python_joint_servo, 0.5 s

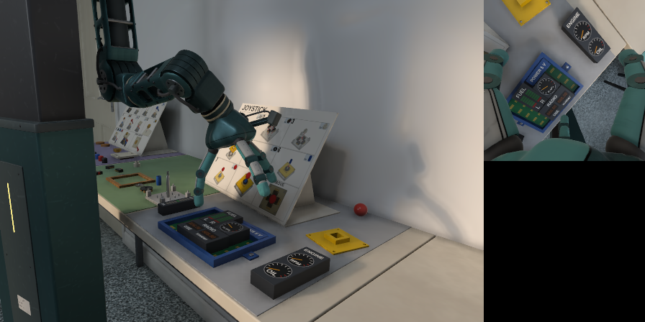R joints 106 1 100 44 -88 78, 60 -382 926, -2 -35 -94, -99 13 -3, 148, tips 0 -96 146, 82 47 147, -82 47 147. Torso joints 832. Base. Camera -470 -682 1122, 84 49 -22, 51 -86 3
arm.servo_j([1.855, 0.017, 1.743, 0.771, -1.544, 1.360])
arm.gripper.move(0.148)
arm.move_thumb(0.000, -0.096, 0.146)
arm.move_index(0.082, 0.047, 0.147)
arm.move_middle(-0.082, 0.047, 0.147)
torso.move(0.832)
base.move(0.000, 0.000, 0.000)

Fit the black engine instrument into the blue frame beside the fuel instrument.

arm.servo_j([1.765, 0.142, 1.551, 0.575, -1.288, 0.977])
arm.move_thumb(0.000, -0.097, 0.145)
arm.move_index(0.084, 0.048, 0.145)
arm.move_middle(-0.084, 0.048, 0.145)
